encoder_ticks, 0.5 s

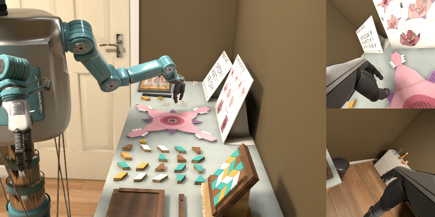R joints 47 -16 -41 98 -10 -112 39, 478 51 257, 0 0 -100, 100 0 0, 96, tips 15 -12 123, 21 106 124, 4 106 125. L joints -33 19 101 76 12 -71 38, -227 728 82, 0 0 -100, 67 -74 0, 17, tips 15 -25 124, 15 -69 125, 7 -44 74. Torso joints 363. Base. Camera 1376 117 733, -88 29 -38, 31 95 3
2581,1862,1582,3160,1938,773,2494,96,15,-12,123,21,106,124,4,106,125,1671,2263,3200,2917,2182,1242,2483,17,15,-25,124,15,-69,125,7,-44,74,363,0,0,2048

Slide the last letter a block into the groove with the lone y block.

2582,1862,1582,3160,1938,773,2494,96,15,-12,123,21,106,124,4,106,125,1681,2249,3182,2958,2192,1235,2467,20,15,-23,124,15,-71,125,7,-44,73,363,0,0,2048
